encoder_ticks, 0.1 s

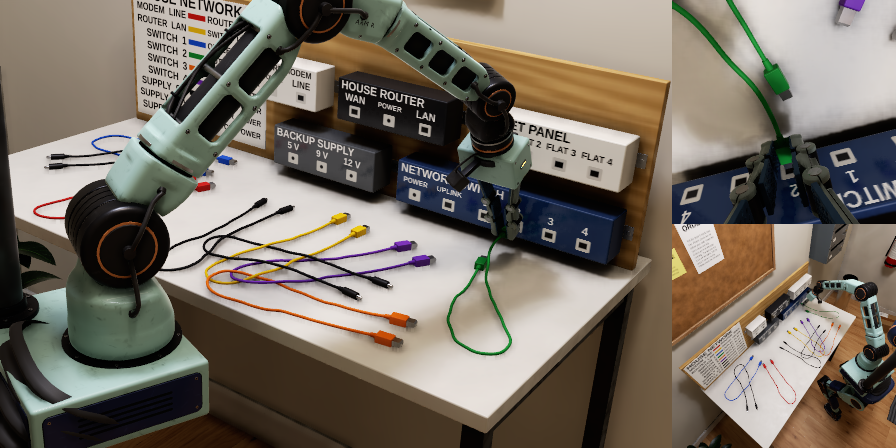R joints 8 36 8 86 10 34 -30, 700 18 864, 41 16 -90, -35 94 0, 15. Torso joints 228. Base. Camera -345 -1007 1492, 52 75 -41, 83 -55 4
2139,2463,2136,3026,2161,2433,1706,15,228,0,0,2048

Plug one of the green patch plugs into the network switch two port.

2138,2464,2136,3024,2160,2434,1707,0,228,0,0,2048
